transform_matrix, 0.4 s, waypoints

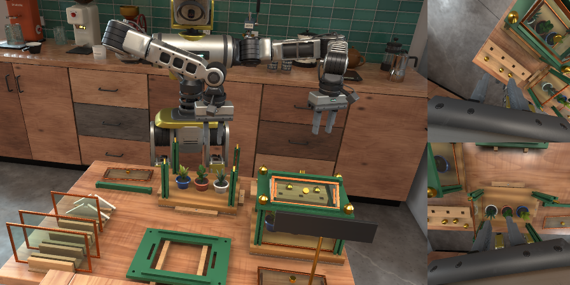R 412 48 242, 0 1 -100, 3 -100 -1, 30. L 419 391 281, 0 0 -100, 20 -98 0, 36. Base. Camera 1379 -76 735, -88 12 -46, 11 99 5
right matrix: 1.000 0.029 -0.004 0.412 0.029 -1.000 0.010 0.048 -0.004 -0.010 -1.000 0.242; gripper: 0.030
left matrix: 0.981 0.195 -0.002 0.419 0.195 -0.981 0.000 0.391 -0.002 0.000 -1.000 0.281; gripper: 0.036
base: 0.000 0.000 0.000

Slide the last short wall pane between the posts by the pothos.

right matrix: 0.890 0.456 -0.003 0.452 0.456 -0.890 0.007 -0.089 0.000 -0.008 -1.000 0.218
left matrix: 0.981 0.195 -0.002 0.419 0.195 -0.981 0.001 0.391 -0.002 -0.001 -1.000 0.280
